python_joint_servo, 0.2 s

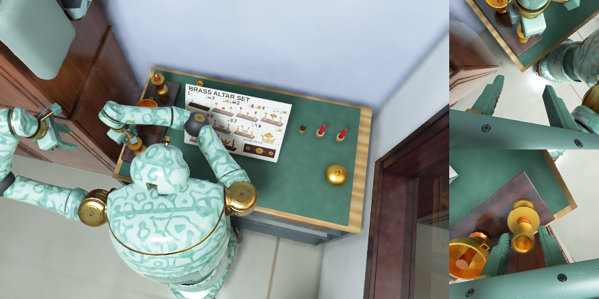R joints 106 -21 -70 73 -153 142 167, 421 172 200, 0 0 -100, -77 63 0, 40. L joints 144 73 -65 115 -111 157 -71, 342 312 410, 13 -29 -95, -92 -39 -1, 58. Torso joints 167. Base. Camera -115 -197 1444, 35 0 -94, -6 -100 -2
right.servo_j([1.845, -0.375, -1.214, 1.280, -2.668, 2.470, 2.920])
right.gripper.move(0.040)
left.servo_j([2.505, 1.280, -1.140, 2.004, -1.946, 2.744, -1.235])
left.gripper.move(0.058)
torso.move(0.167)
base.move(0.000, 0.000, 0.000)

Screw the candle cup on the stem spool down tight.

right.servo_j([1.931, -0.347, -1.307, 1.282, -2.426, 2.298, 2.653])
left.servo_j([2.503, 1.281, -1.140, 2.005, -1.945, 2.742, -1.234])
